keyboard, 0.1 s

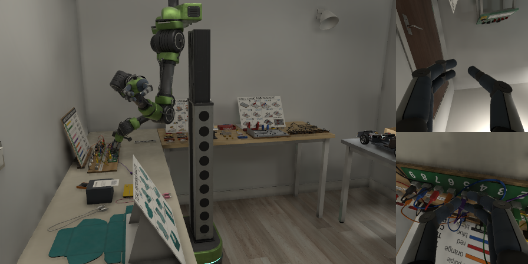R -566 624 2043, -46 87 18, 25 32 -91, 6, tips 0 -10 145, 12 17 147, -12 9 145. L -225 153 1198, 19 21 -96, 96 -23 14, 21, tips 0 20 145, 12 -18 146, -12 -19 146. Base. Camera 672, 0 24 97, 100 1 0

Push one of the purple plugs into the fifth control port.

R> d1 s1 x6
